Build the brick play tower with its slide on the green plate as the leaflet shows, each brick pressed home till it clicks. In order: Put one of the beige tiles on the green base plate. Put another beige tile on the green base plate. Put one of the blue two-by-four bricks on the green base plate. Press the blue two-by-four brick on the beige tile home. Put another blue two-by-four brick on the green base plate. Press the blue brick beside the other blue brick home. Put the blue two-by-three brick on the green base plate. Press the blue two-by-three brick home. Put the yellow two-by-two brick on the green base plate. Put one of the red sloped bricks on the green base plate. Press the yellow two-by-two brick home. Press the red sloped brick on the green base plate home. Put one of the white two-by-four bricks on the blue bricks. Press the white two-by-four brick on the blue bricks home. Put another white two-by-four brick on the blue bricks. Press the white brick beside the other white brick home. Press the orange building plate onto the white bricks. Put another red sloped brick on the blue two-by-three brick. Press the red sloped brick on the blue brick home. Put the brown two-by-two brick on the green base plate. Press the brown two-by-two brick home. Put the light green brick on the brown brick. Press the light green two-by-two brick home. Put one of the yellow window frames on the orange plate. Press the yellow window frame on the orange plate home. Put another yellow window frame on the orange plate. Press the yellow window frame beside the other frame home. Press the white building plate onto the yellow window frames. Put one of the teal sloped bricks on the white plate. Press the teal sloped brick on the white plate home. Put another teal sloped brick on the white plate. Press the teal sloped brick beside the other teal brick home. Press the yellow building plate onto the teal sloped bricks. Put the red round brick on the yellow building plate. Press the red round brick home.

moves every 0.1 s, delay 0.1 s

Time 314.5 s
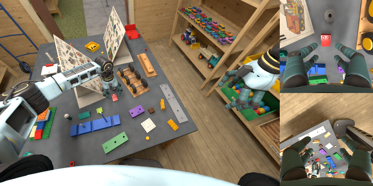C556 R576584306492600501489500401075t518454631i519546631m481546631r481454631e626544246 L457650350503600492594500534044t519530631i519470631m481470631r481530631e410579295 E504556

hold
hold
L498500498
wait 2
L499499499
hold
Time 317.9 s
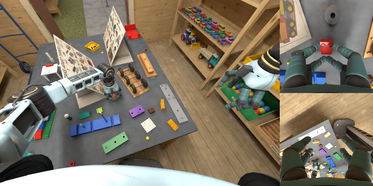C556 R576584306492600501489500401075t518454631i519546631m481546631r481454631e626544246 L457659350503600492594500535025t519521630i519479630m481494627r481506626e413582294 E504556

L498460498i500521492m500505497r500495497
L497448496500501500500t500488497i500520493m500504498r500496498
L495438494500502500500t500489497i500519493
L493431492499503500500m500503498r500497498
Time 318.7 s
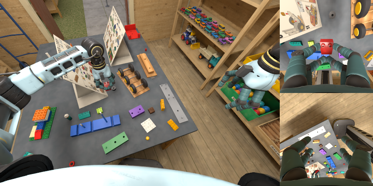C556 R576584306492600500489500401075t518454631i519546631m481546631r481454631e626544246 L452620344503600492595500531026t519522630i519479631m481493627r481507627e398568292 E504556

L463448461499502500500t500490497i500517494m500502499r500498499
L456463453499503500500
L449479449
L445493448498503500500
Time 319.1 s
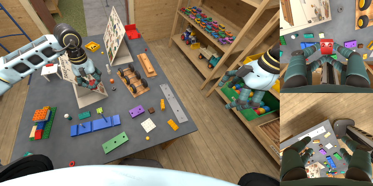C556 R576584306492600500489500401075t518454631i519546631m481546631r481454631e626544246 L438605330503600493596499528026t519522630i519479631m481493627r481507627e385561279 E504556

L441505451498503500500
L439514455
L437521461499503500500
L436526466
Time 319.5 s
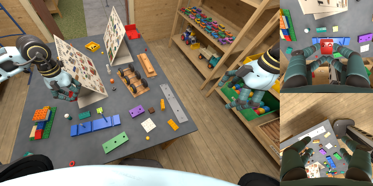C556 R576584306492600501489500401075t518454631i519546631m481546631r481454631e626544247 L419609315503600492597499525026t519522630i519479631m481493627r481507627e374552256 E504556

L435530472499503501500
L435533476
L435535480500503501500
L435537483e500491479
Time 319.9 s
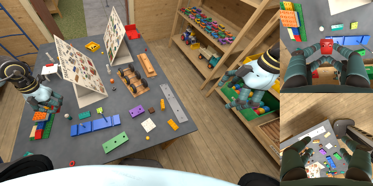C556 R576584306492600501489500401075t518454631i519546631m481546631r481454631e626544247 L397620307503600491598499522026t519522630i519479631m481493627r481507627e373544242 E504556

L435539486500503500500
L436541488500503500500
L439541491
L445537493501502501500
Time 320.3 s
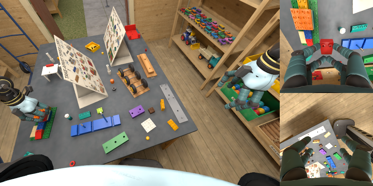C556 R576584307492600501489500401075t518454631i519546631m481546631r481454631e627544247 L375634303503600491598498519026t519522630i519479631m481493627r481507627e373544240 E504556

L453532494501502502500
L462526495
L473518496
L486510498
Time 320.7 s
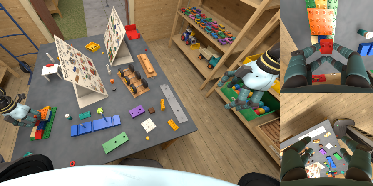C556 R576584306492600501489500401075t518454631i519546631m481546631r481454631e627544247 L361644300502600491598499517026t519522630i519479631m481493627r481507627e373547243 E504556

hold
hold
hold
L501499499
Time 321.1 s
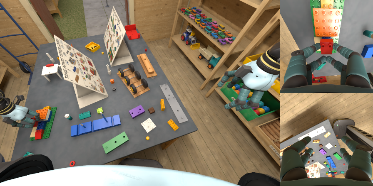C556 R576584306492600501489500401075t518454631i519546631m481546631r481454631e627544247 L360645300502600491599500517026t519522630i519479631m481493627r481507627e373548243 E504556

hold
L501499499
hold
L502499499
hold
L501499499
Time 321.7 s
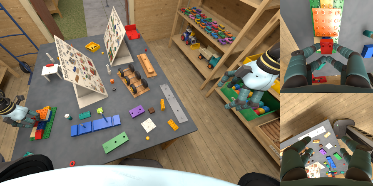C556 R576584306492600501489500401075t518454631i519546631m481546631r481454631e627544247 L360645300501600491599500517026t519522630i519479631m481493627r481507627e373547243 E504556

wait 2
L500502500499500500500
L500505500
L499509499
L500513499499500501500
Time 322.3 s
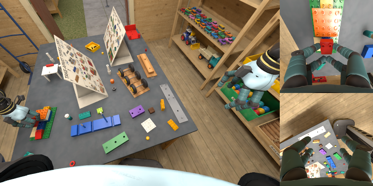C556 R576584306492600501489500401075t518454631i519546631m481546631r481454631e627544247 L360646301502600490598500517026t519522630i519479631m481493627r481507627e373548244 E504556

L500515499
L500516499
L501513499
L501510499
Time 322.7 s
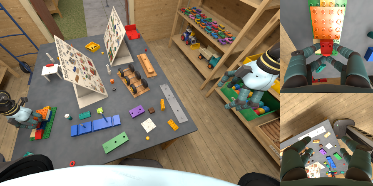C556 R576584306492600501489500401075t518454631i519546631m481546631r481454631e627544247 L360651300501599489598501517026t519522630i519479631m481493627r481507627e373551247 E504556

hold
L500502499
hold
hold
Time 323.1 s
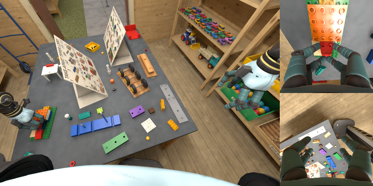C556 R576584306492600501489500401075t518454631i519546631m481546631r481454631e627544247 L360654300501599490598501517026t519522630i519479631m481493627r481507627e373552247 E504556

hold
L501499500
L501499500500501500500
L501501500
L501502500
L500503499
L500502499
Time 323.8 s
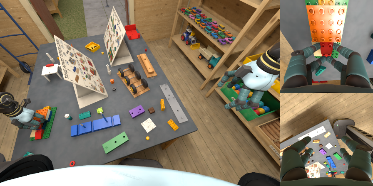C556 R576584306492600501489500401075t518454631i519546631m481546631r481454631e627544247 L360654301501599489599501516026t519522630i519479631m481493627r481507627e373552248 E504556

hold
hold
L500501499
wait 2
L500499499
L499498499500499500500
L499499499
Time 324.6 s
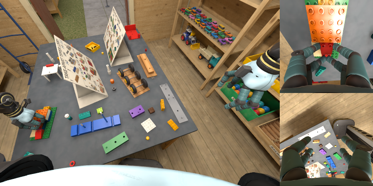C556 R576584306492600501489500401075t518454631i519546631m481546631r481454631e626544247 L360654301501599490599501517026t519522630i519479631m481493627r481507627e373552248 E504556

L500500499
L501501498
L501502499
hold
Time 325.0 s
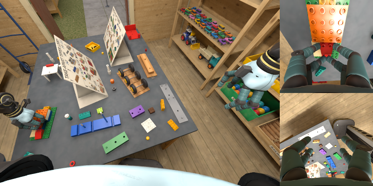C556 R576584306492600501489500401075t518454631i519546631m481546631r481454631e627544247 L360654301501599490598501517026t519522630i519479631m481493627r481507627e373552248 E504556

L500501499
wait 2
Lt500495499i500509498m500501500r500499500
Lt500499500i500499500m500501500r500501500
Lt500502500i500498500m500498500r500502500
Lt500504500i500496500m500496500r500504500
Lt500507500i500493500m500486502r500513502
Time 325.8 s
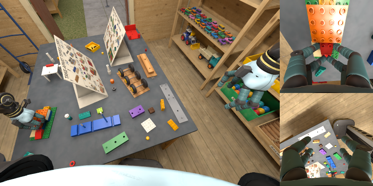C556 R576584306492600501489500401075t518454631i519546631m481546631r481454631e626544247 L359655301501599490598501517031t519524631i519477631m481492627r481509627e373552248 E504556

Lt500507500m500484503r500515503
Lt500502500i500497500m500485503r500514503
Lm500490502r500510502
L501497499m500494501
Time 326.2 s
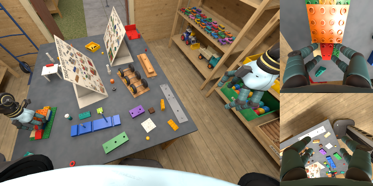C556 R576584306492600501489500401075t518454631i519546631m481546631r481454631e627544247 L360655301501599490598501517041t519529631i519472631m481476630r481524630e373552248 E504556

L501494499r500504501
L501490499
L500489499
L501490496m500499500
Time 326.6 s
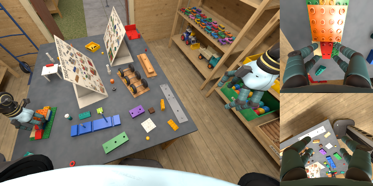C556 R576584306492600501489500401075t518454631i519546631m481546631r481454631e627544247 L360652301501599490598501517040t519528631i519472631m481473631r481527631e373551247 E504556

L502492489
L502495487t500496500i500505500m500504500r500495500
L501497490
Lt500496500
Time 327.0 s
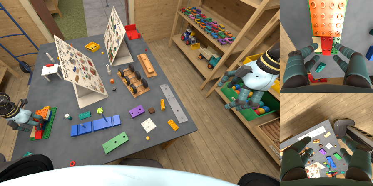C556 R576584306492600501489500401075t518454631i519546631m481546631r481454631e627544247 L360651298501599490598501517034t519525631i519475631m481475631r481525631e373549244 E504556

L501499498t500496500i500505500m500504500r500495500
Lt500496500i500505500m500504500r500495500
Lt500496500m500504500
Lt500496500i500505500m500504500r500495500
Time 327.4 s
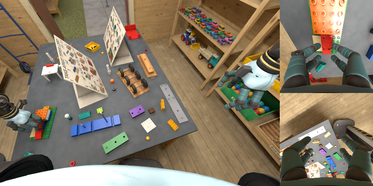C556 R576584306492600501489500401075t518454631i519546631m481546631r481454631e627544247 L360650297501599490598501517025t519521631i519480631m481479631r481519631e373548244 E504556

Lt500496500i500504500m500504500r500496500
Lt500496500i500504500m500504500r500496500
Lt500496500i500504500m500504500r500495500
Lt500496500i500504500m500504500
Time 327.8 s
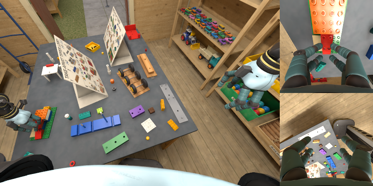C556 R576584306492600501489500401075t518454631i519546631m481546631r481454631e627544247 L360650297501599490598501517015t519516631i519484631m481484631r481515631e373548244 E504556

Lt500496500i500504500m500504500r500496500
Lt500496500i500504500m500504500r500495500
Lt500496500i500504500m500504500
Lt500496500i500504500m500504500r500495500
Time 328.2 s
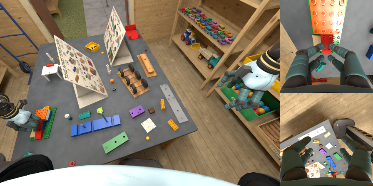C556 R576584306492600501489500401075t518454631i519546631m481546631r481454631e627544247 L360650297501599490598501517006t518511631i519489631m481488631r481510631e373548244 E504556

Lt500496500i500504500m500498500r500495500
Lt500496500i500504500
Lt500496500i500504500r500497500
L500502499t500498499i500504498m500504499r500496498
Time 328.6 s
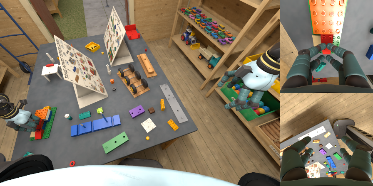C556 R576584306492600501489500401075t518454631i519546631m481546631r481454631e627544247 L360650297501599490598501517000t518507631i519493631m481487631r481505631e373548244 E504556

L500505499t500490495i500516492m500519493r500484492
L500508499t500487493i500521488m500523490r500480488
L500508499t500494497i500511495m500511496r500491495
L500508499t500499500i500503499m500502499r500498499
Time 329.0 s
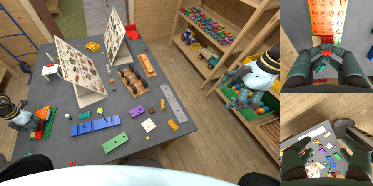C556 R576584307492600501489500401075t518454631i519546631m481546631r481454631e626544247 L360652297501599490598501517000t518505630i519495630m481492630r481502630e373549245 E504556

L499510499t500490495i500516491m500516492r500485491
L499512500t500481489i500530480m500530481r500471480
L498512500t500476484i500536472m500536473r500465471
L498512501r500466472
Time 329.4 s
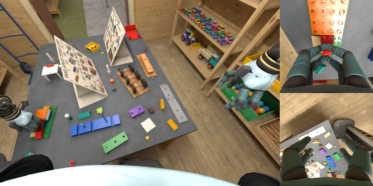C556 R576584307492600501489500401075t518454631i519546631m481546631r481454631e626544248 L359653298500600491598501517000t518505629i519495629m481492630r481502629e372550246 E504556

L499513501m500535474
L499513501t501477485i500534474
hold
L499511501
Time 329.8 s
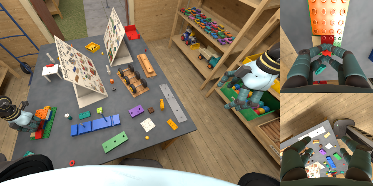C556 R576585307492600501489500401075t518454631i519546631m481546631r481454631e625544248 L358654298500600492598502518000t518505629i519496629m481492630r481502629e371550247 E504556

L500506501
L500501501
L500495501t500500502i500500502m500502501r500502501
L501488501t500516502i500483502m500487501r500519501
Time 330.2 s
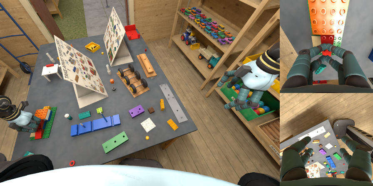C556 R576584307492600501489500401075t518454631i519546631m481546631r481454631e626544247 L360653297500600491598501517000t519505629i519495630m481492630r481502630e373549245 E504556

L500481500t500521502i500474502m500477501r500529502
L501478499t500523500
L501480498t500514500i500485500r500516500
L501485498
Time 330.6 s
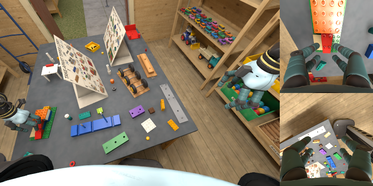C556 R576584306492600501489500401075t518454631i519546631m481546631r481454631e627544247 L360647297501599490598501517041t518529631i519471632m481471631r481529632e373547242 E504556

hold
hold
hold
L500499499
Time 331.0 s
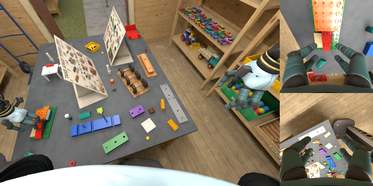C556 R576584306492600501489500401075t518454631i519546631m481546631r481454631e627544247 L360645297501599490598501517045t518531631i519469631m481469631r481531631e373546242 E504556

hold
L501497499t500499500i500502500m500502500r500498500
L502485500500499500500i500501500m500501500r500499500
L506470501500496500500
L515456502500491500500e502487481
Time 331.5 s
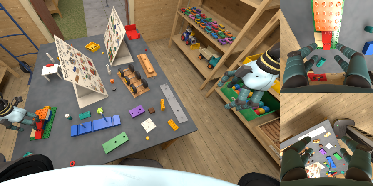C556 R576584306492600501489500401075t518454631i519546631m481546631r481454631e627544247 L361641297501599490598501519044t518530631i519470631m481470631r481530631e373544240 E504556

L525448503500486500500e502489481
L540447506500482500500
L554451509500479499500
L565461512500478499500
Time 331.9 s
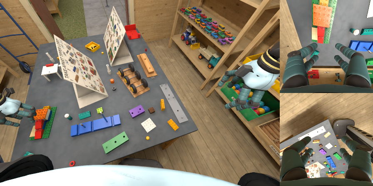C556 R576584307492600501489500401075t518454631i519546631m481546631r481454631e627544247 L372624300502600491593501537044t518530631i519470631m481470631r481530631e374540234 E504556

L572471513500477499500
L577480514500477499500
L579487514500477499500
L580493514500477499500
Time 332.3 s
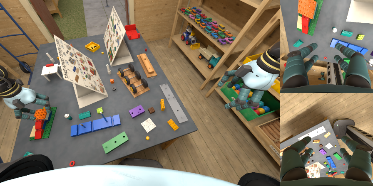C556 R576584307492600501489500401075t518454631i519546631m481546631r481454631e626544247 L396615305505600492580501560044t518530631i519470631m481470631r481530631e373542238 E504556

L581496514500477499500
L581498514500477499500
L580499514500477499500
L580500514500477499500
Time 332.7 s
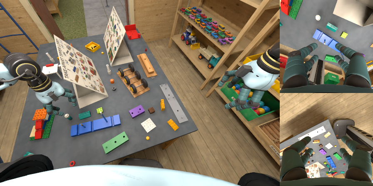C556 R576584306493600501489500401075t518454631i519546631m481546631r481454631e626544247 L423615311507600493562501579044t518530631i519470631m481470631r481530631e374552254 E504556

L580500514501477499500
L580499514501477499500e532534563
L580499513501477499500
L579499513501477500500
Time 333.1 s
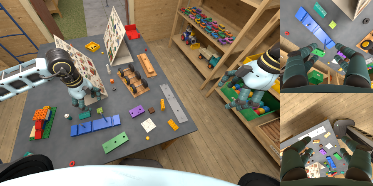C556 R576584306493600501489500401075t518454631i519546631m481546631r481454631e626544246 L450614316508600496539501592044t518530631i519470631m481470631r481530631e383564275 E504556

L579499514501477500500
L579501514501477500500
L579503514501477499500
L579507514501477499500
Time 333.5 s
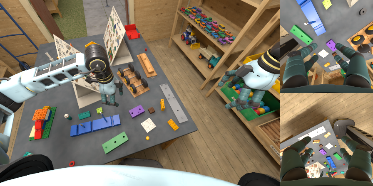C556 R576584306493600501489500401075t518454631i519546631m481546631r481454631e626544246 L477615322508600498513501599044t518530631i519470631m481470631r481530631e402572293 E504556

L578512514501477499500
L575520513501477499500
L571529512501477499500
L564541511501477499500
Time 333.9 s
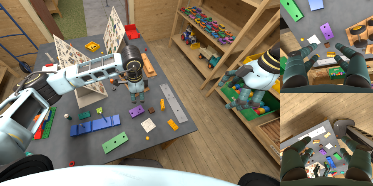C556 R576584306492600501489500401075t518454631i519546631m481546631r481454631e626544246 L503620327508600501486501599044t518530631i519470631m481470631r481530631e426576303 E504556

L555551510501478499500
L540557507501479499500
L526558505501482499500
L513552503501486499500
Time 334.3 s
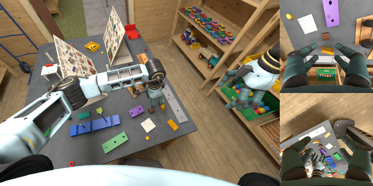C556 R576584306492600501489500401075t518454631i519546631m481546631r481454631e626544246 L519638330508600502463501593044t518530631i519470631m481470631r481530631e443582301 E504556

L506543502501491499500
L501529500
L498515500
hold
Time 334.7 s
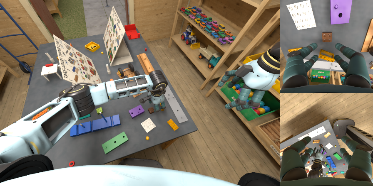C556 R576584306492600501489500401075t518454631i519546631m481546631r481454631e626544246 L521649331508600503456500590044t518530631i519470631m481470631r481530631e446586299 E504556

hold
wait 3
L498500499
L497500500
hold
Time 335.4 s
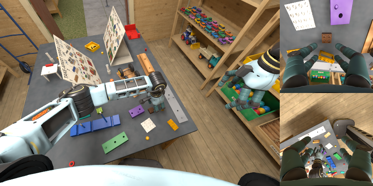C556 R576584306492600501489500401075t518454631i519546631m481546631r481454631e626544246 L520650331508600504456500590044t518530631i519470631m481470631r481530631e446586299 E504556

hold
hold
L499506498
L499513498
L498519498
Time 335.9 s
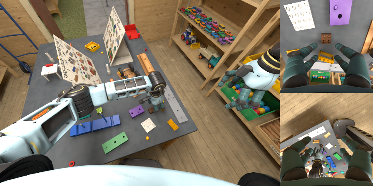C556 R576584306492600501489500401075t518454631i519546631m481546631r481454631e626544246 L520651331508600504456500590044t518530631i519470631m481470631r481530631e446587299 E504556

L498522498501499500500
L499521499
L499518499
L499513499500500500500
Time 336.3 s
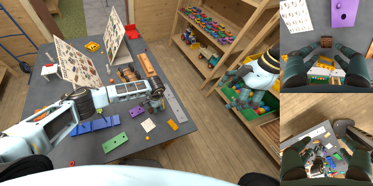C556 R576584306492600501489500401075t518454631i519546631m481546631r481454631e626544246 L520658331508600504455500589044t518530631i519470631m481470631r481530631e447589297 E504556

L499509499t500494500i500507500m500506500r500494500
L499504499t500497499i500505499m500504499r500496499
Lt500488497i500519495m500518495r500482495
Lt500495500i500506500m500505500r500495500
